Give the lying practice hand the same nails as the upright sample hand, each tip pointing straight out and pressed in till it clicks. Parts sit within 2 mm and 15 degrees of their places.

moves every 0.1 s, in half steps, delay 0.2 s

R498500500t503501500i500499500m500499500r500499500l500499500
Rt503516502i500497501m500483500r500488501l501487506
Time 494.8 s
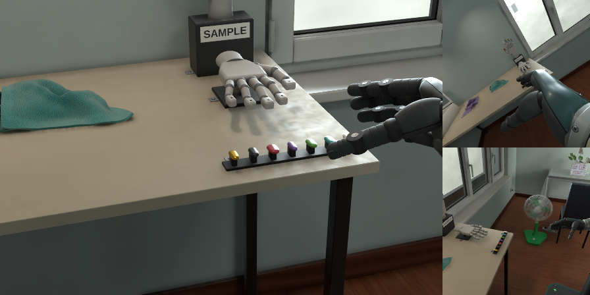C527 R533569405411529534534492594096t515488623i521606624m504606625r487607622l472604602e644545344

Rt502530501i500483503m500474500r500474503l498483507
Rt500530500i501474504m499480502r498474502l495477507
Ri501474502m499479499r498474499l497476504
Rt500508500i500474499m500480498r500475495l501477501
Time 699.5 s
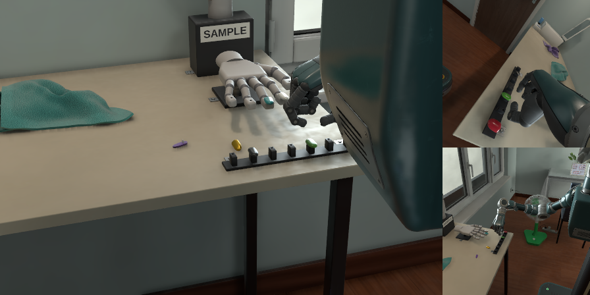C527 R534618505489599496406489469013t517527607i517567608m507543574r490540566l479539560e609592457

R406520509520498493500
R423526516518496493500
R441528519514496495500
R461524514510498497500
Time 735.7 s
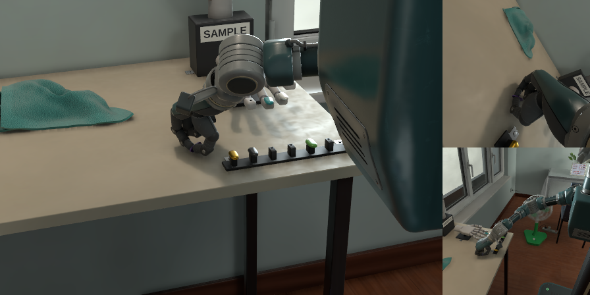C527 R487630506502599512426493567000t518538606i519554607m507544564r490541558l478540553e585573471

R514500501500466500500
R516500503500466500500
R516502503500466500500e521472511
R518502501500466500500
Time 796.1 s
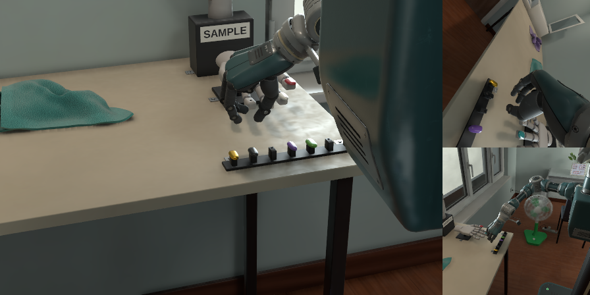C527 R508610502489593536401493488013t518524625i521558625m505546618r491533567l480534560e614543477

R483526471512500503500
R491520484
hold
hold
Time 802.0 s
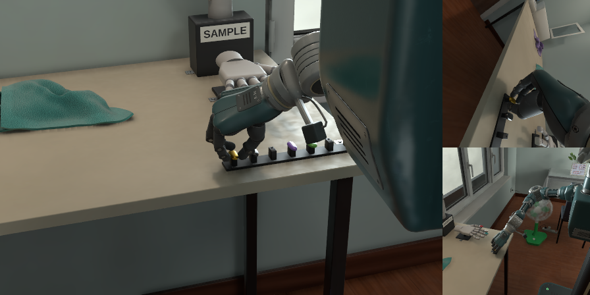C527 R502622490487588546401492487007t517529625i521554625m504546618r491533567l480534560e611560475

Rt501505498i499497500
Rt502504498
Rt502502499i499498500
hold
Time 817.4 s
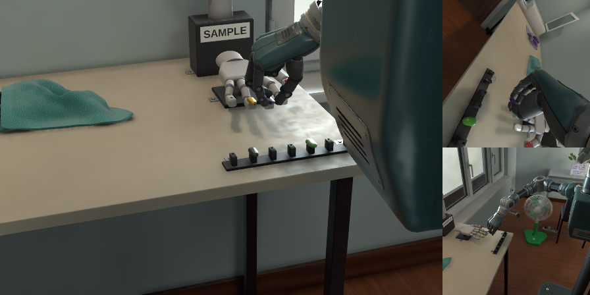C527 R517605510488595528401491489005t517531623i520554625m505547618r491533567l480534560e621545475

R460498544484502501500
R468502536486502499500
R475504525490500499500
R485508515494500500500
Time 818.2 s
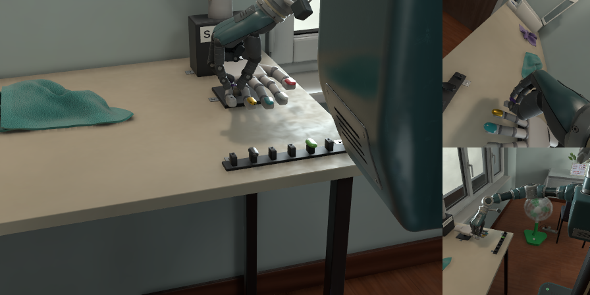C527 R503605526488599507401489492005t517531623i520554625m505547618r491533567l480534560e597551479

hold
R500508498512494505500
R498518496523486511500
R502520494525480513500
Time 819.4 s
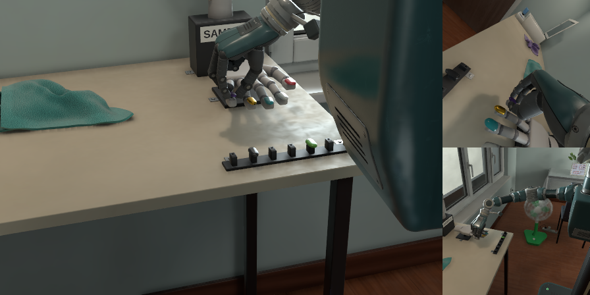C527 R502609526480597512404483478004t517531623i520554625m505546618r491533567l480534560e597557477

R498502498498500500500t501503501m500502503
Rt500504499i499499499m500504504
Rt500503498m500506505
R498502496500498498500t499501497m500508505
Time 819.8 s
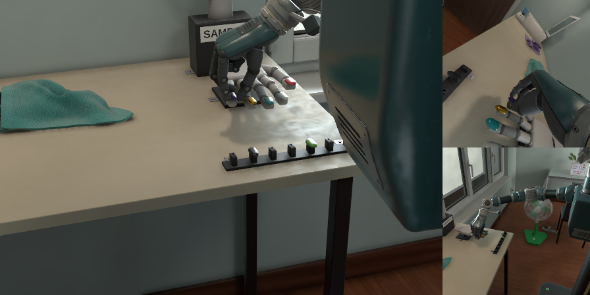C527 R503610526481598508404484478004t518530626i522555626m505544617r491533567l480534560e595557477

R496502496498492496500t498498497i499498499m500509504
R496504498496486496500t498496498i499497499m499510504
R496504498494482496500t499498500i499496499m499511504
R496504498494482494500t501501501m498509504
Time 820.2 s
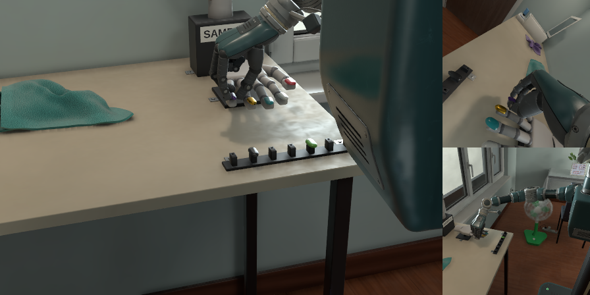C527 R503610526482598507404484476004t517532624i521555625m505546618r491533567l480534560e593557478

R496506498494488496500i501498500m498507505
R500508498496496496500t501502501m499501504
R502506498t501502501i501501500m501493499
R500506496498500498500t501502502m502485494
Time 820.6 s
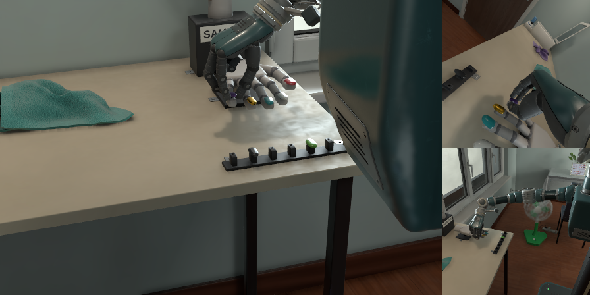C527 R502610526484599502407486466009t517530624i520553625m504554620r491533567l480534560e584556477

Ri500502500m501481488
Rt502501501m500485488
Rt502500499m500495493
Rt501500498m500506500
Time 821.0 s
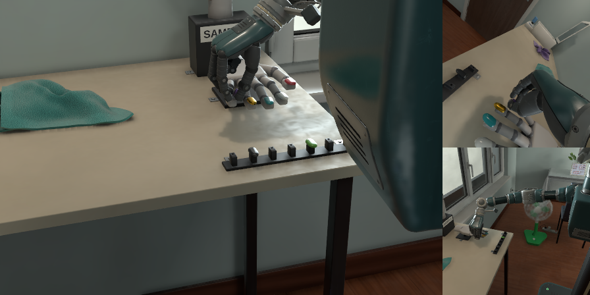C527 R503610527485599499407486466001t517532626i521553625m505542617r491533567l480534560e583556477

Rt500499497m499515506
R500498496t498498497m496517509
R500490498t498498498m499508506
R500480498t498500500m501498501
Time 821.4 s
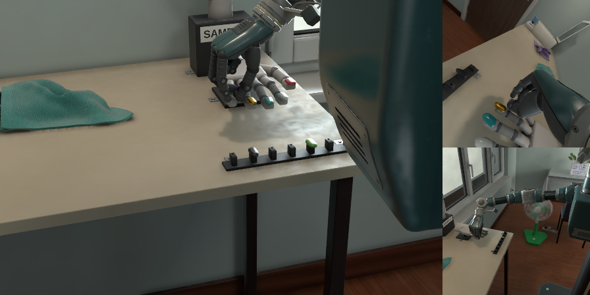C527 R502611527486599499407486466003t518530624i521554625m505544614r491533567l480534560e582556477

R500476496502500502500t500501502m502494499
R498474494502502508500t501502502m501495498
R493476488505504516500
R483482475507506522500e550516499
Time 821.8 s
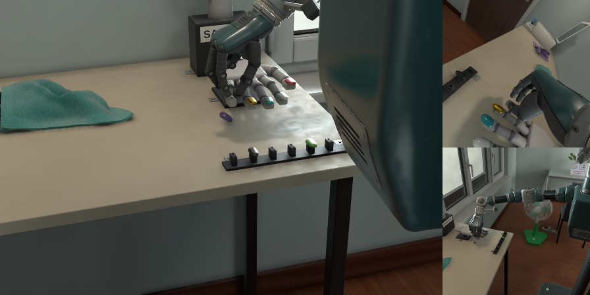C527 R502608527485599499407486466008t516529623i521554625m504550619r491533567l480534560e584555477

R476488461507506526500e556526493
R471496447508506530500e554540489
R469506441508506532500e551550481
R475516443508506532500
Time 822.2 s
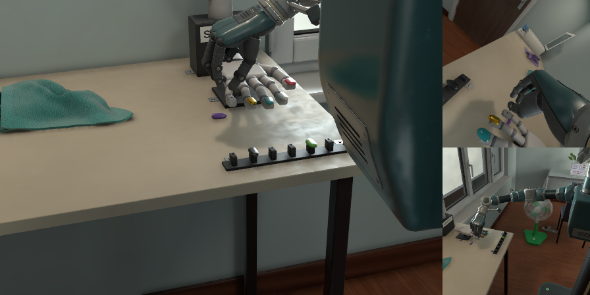C527 R499603522471596505409474468004t517531624i521554625m505547618r491533567l480534560e595558477

R483526451508506532500
R492538460508506532500
R496544470508506530500
R501548480507506528500
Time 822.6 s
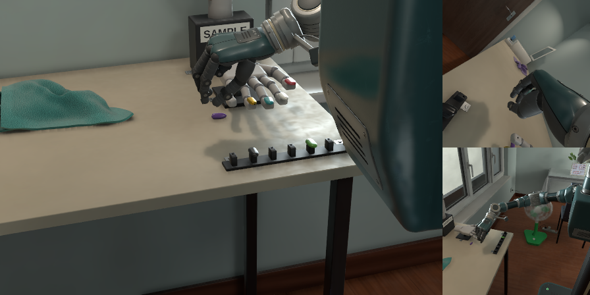C527 R494606512453587511415457470004t517531624i521554625m505547618r491533567l480534560e605570472

R501546486507506528500
R502538492505504524500
R504530496505504520500
R502522498505504514500
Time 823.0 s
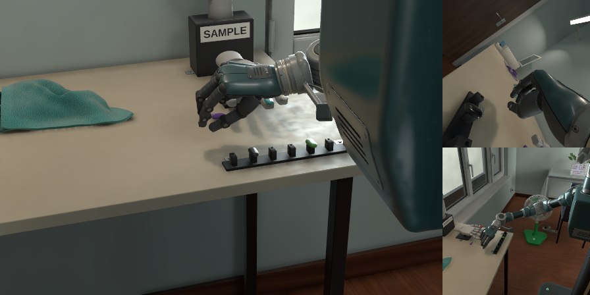C527 R493616507434572519426440471004t518531624i521554625m505547618r491533567l480534560e608588461

R500518496502502508500
R498510498
hold
hold
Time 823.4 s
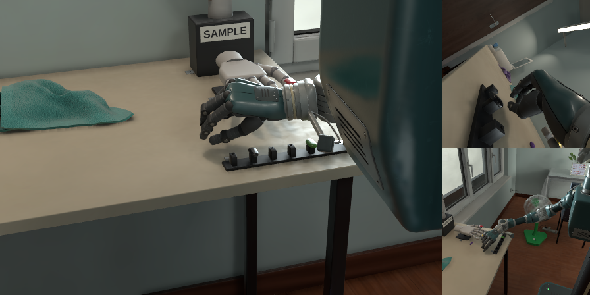C527 R493621507427564523432433471004t518531624i521554625m505547618r491533567l480534560e606596453

hold
hold
hold
hold
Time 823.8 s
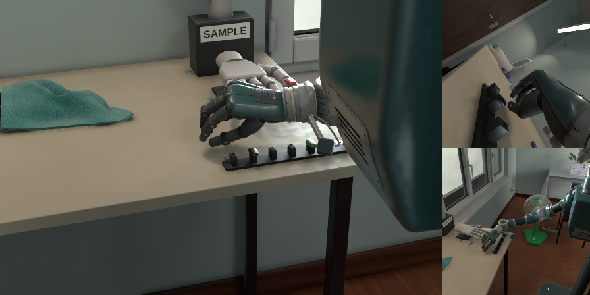C527 R493622507427564523432433471004t518531624i521554625m505547618r491533567l480534560e605596453

hold
hold
Re489512489
Re481522477
Re477526475
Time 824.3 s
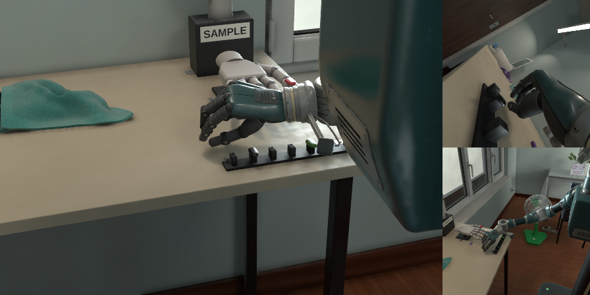C527 R493622507427564523432433471004t518531624i521554625m505547618r491533567l480534560e605596453

R498494498502502498500e483518481
R496484500502506496500e498508492
R492474502504512492500e510496503
R486470509509520486500
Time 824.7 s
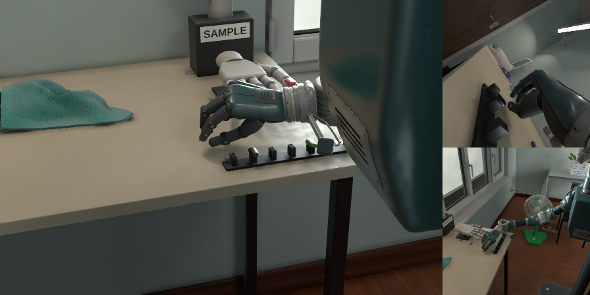C527 R493621507427564523432433471004t518531624i521554625m505547618r491533567l480534560e602601448

R479468513511524483500
R475472519511526481500
R471478525511528481500
R471484529513528481500
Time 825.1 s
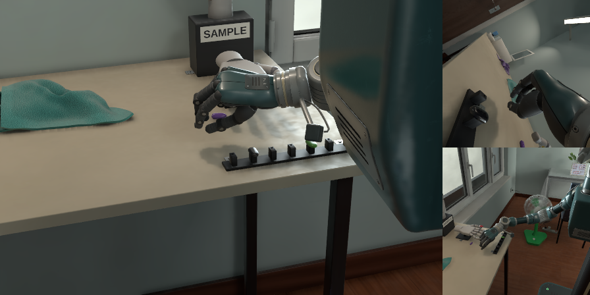C527 R491615510437569536423441477004t518531624i521554625m505547618r491533567l480534560e605598452

R469490530511526483500
R470496536511528481500
R472502543513530479500
R474506547515532479500
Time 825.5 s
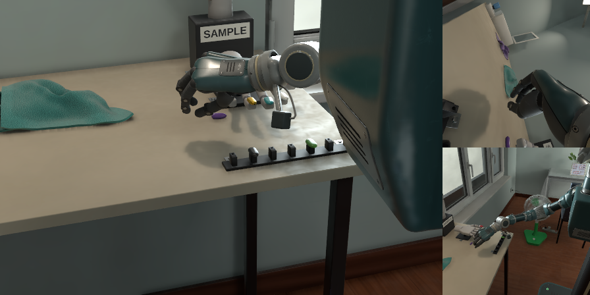C527 R485612516455572552412453489004t518531624i521554625m505547618r491533567l480534560e601592458

R478512547513532479500
R482516547513532477500
R484520547515532477500e426486494
R486522543515532477500e434476503
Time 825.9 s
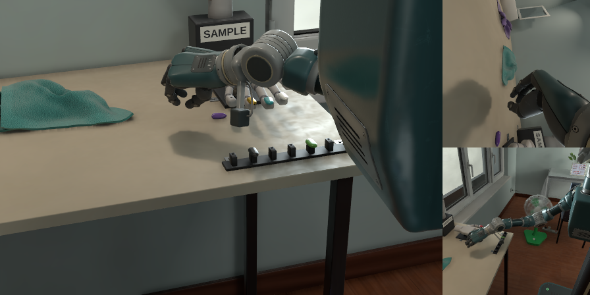C527 R480613527478572566406467506004t518531624i521554625m505547618r491533567l480534560e583597453

R490522541513530479500e436470507
R494522532511528481500e444470507
R499518524511524483500e454470506
R503512516509518488500e466474506
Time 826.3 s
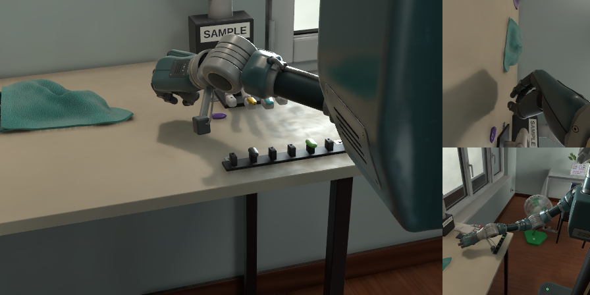C527 R478617537506567574405480525004t518531624i521554625m505547618r491533567l480534560e569592453

R502508508506512492500e476480505
R502504504504506494500
R502502500502502498500
hold
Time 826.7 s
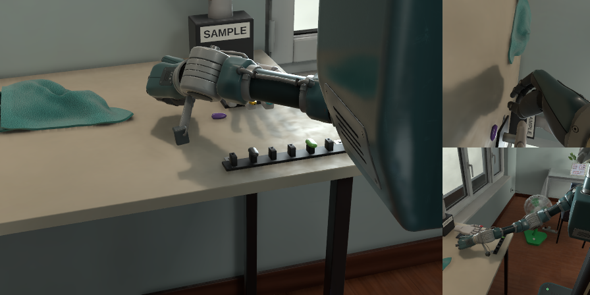C527 R479620541521561576408487536004t518531624i521554625m505547618r491533567l480534560e561587454

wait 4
R502500498
hold
hold
hold
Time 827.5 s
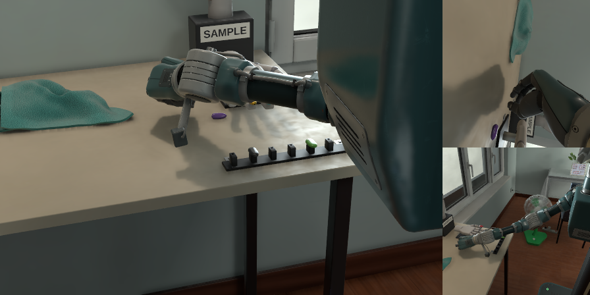C527 R479621542524560576408488538004t518531624i521554625m505547618r491533567l480534560e561587454

Rt498471500i497528502m501492479r500505499l499503500
Rt498463500i496541502m502495459
Rt498463498i496543499r500504500
Ri496527496l500502500
Ri498513496r500502500
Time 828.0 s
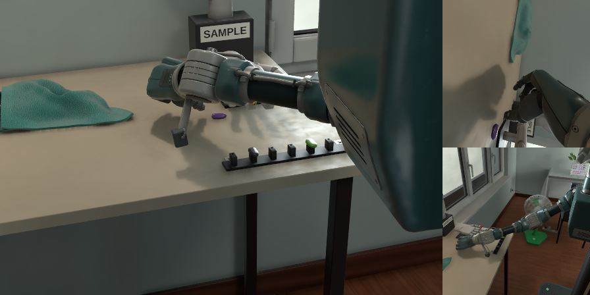C527 R479621542524560576408488538046t516502625i518586628m506539586r491537566l479537560e561587454

Rt500497499m500502497
hold
Rt500499500
hold
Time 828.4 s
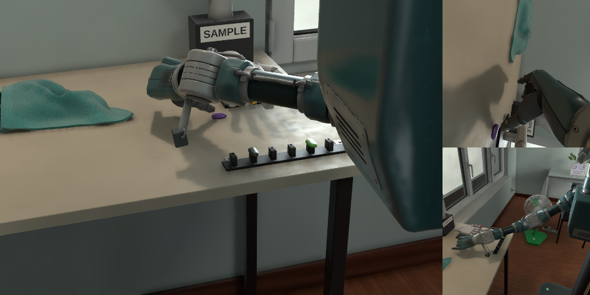C527 R479621542524560576408488538069t515489623i516602625m507543575r491540567l479538560e561587454

hold
hold
R510500503500498500500
R520502509e523498515
R527506513e527490523
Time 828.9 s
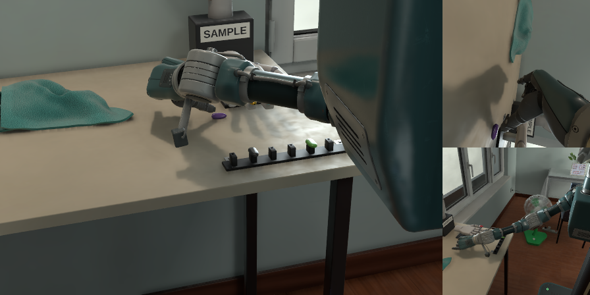C527 R479621542524560576408488538070t515488623i516602625m507543574r491540567l479538560e561587454

R525504515e525486523
R519504511e517488515
R510506505e508492510
R504506502e502490508
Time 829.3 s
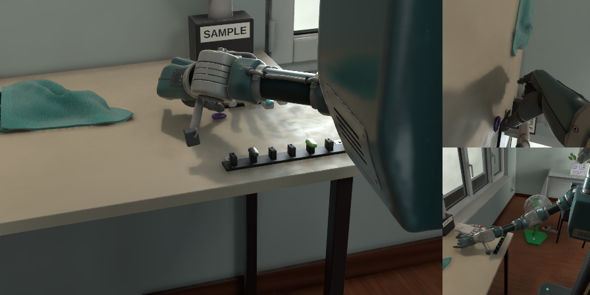C527 R484622545523560577408488537070t515488623i516602625m507543574r491540567l479539560e566586458

R502506500e500490506
R500508500502500500500e496490504
R498508500e494492504
R498504500
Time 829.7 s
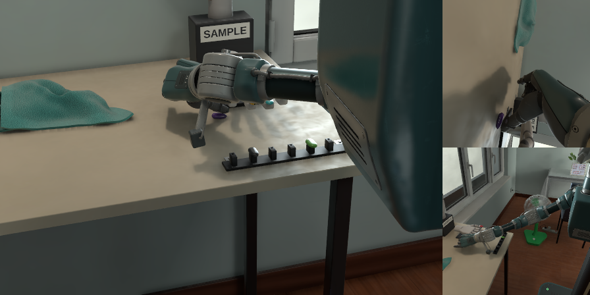C527 R485624546523560577408488537070t515488623i516602625m507543574r491540567l479539560e568584460

hold
Rt502500500
hold
Rt502500500
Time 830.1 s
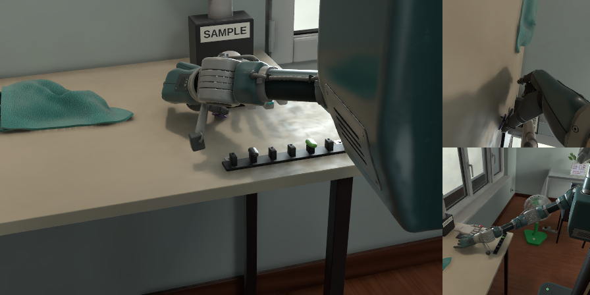C527 R485625546523560577408488537070t514488623i516602625m507543574r491540567l479539560e568583460

hold
hold
hold
hold
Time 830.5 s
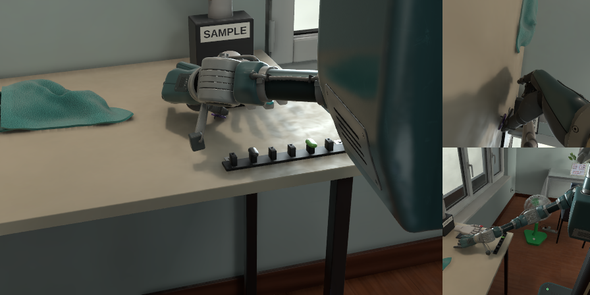C527 R485625546523560577408488537070t515488623i516602625m507543574r491540567l479539560e567583460

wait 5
Rt502500500
hold
hold
hold
